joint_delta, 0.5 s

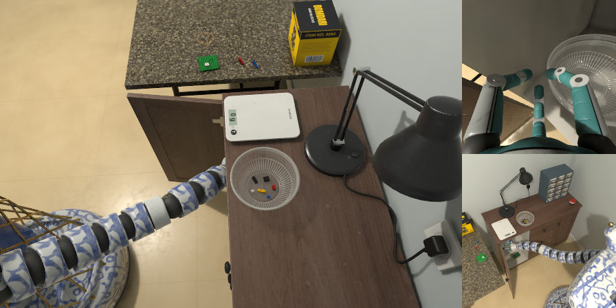R joints -5 14 -14 9 26 -9 80, 878 319 94, 58 68 -46, 35 -71 -61, 26, tips 0 -21 146, 19 11 146, -18 11 146. Torso joints 342. Camera 812 -266 1148, 0 49 -87, 100 -5 -3

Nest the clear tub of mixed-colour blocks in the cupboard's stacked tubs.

R474456497568365463608499t500500500i500500500m500500500
